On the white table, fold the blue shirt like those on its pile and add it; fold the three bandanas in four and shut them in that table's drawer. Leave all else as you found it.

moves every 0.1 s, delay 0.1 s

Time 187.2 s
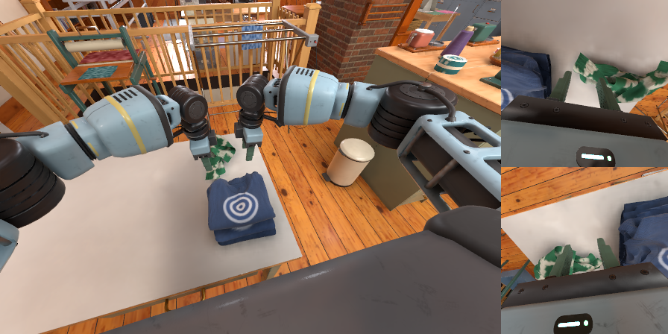C550 R501611361490599503524505403040e575548323 L468613353505600506483495598034e420550287 E485550

R516489500499503503500 L497501501499515501500
R517490499499503502500 L498501501499515502500
R517490498498503502500 L497502500499515502500
R517490497498504503500 L498503500498515501500
R519491497498505504500 L498504500498514501500
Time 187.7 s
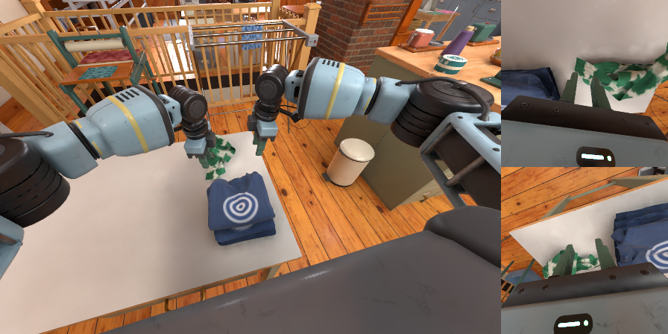C550 R510605360485599501517504402040e586547321 L467614353503600503511497599025e422551288 E485550

R520491496498506504500 L498505499499514501500
R520492494497506504500e523496493 L499507499500515501500
R521492493497506504500 L499509499499515501500
R522492492497506504500 L499511500499514502500
R522493491497506504500 L499511500499514502500
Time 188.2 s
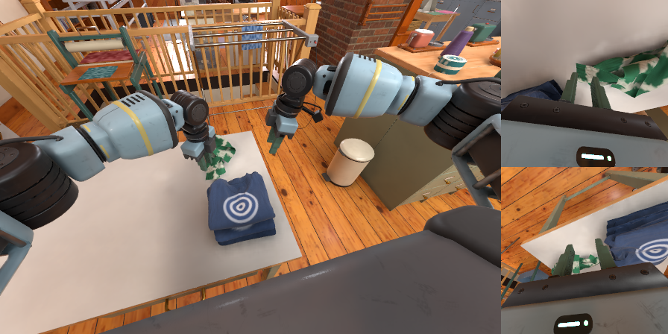C550 R522601357477597499505500400040e600546316 L466618353501600500538499592025e424554288 E485550

R519495493498505503500 L500509500500512501500
R513496494499503503500 L499507500500508500500
R506498497 L499505500500504500500
R502500499499501500500
hold
